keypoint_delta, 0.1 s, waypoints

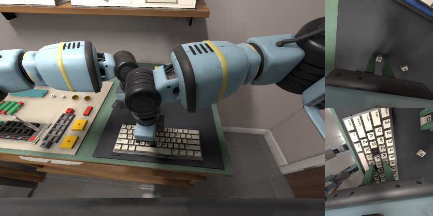R -38 375 174, 1 100 -1, 10 1 100, 25. L -106 404 312, 0 100 1, 100 0 6, 17. Base. Head 0 51. Camera 424, 0 78 62, 100 0 0

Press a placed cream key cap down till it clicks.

R501494494498498488498502488 L500500500496500499505500500 B500500500 E503500
